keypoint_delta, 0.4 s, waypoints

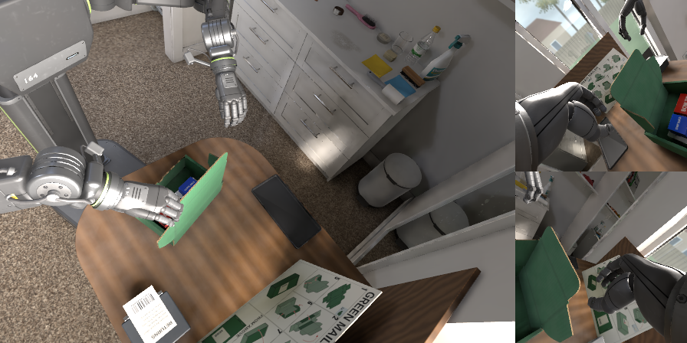R -65 580 217, 29 96 1, 96 -29 0, 28, tips 13 19 104, 17 60 105, 3 59 105, -10 60 102, -23 62 92. L 48 602 486, 11 95 -29, -36 32 88, 23, tips 12 -22 104, 17 -58 105, 3 -58 105, -11 -58 102, -24 -60 92. Base. Camera 888, 19 86 48, 98 -22 0

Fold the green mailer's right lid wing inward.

R458550422542491522524480545t500502500i500499500m500500500r500499500l500499500 L485470404495502524510513540t500500500i500499500m500500500r500500500l500500500 B500500500
